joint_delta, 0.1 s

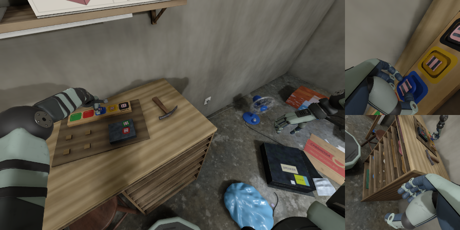R joints 140 57 -15 62 -8 -77 -113, 416 -541 90, -4 -2 -100, 31 95 -3, 42, tips 13 12 104, 18 66 105, 3 66 105, -11 67 102. L joints 107 13 12 50 14 -19 -12, 715 305 37, -1 0 -100, -98 -19 1, 16, tips 14 -19 91, 14 -59 91, 5 -38 52, -8 -36 47. Torso joints 678. Base. Head -8 48. Camera 133 -13 589, 66 -9 -74, -14 -99 0

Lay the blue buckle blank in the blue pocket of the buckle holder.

R500500500500500500500501t500500500i500500500m500500500r500500500 L490499501499498509503485t500493498i501506498m500500500r500500500 B500500500
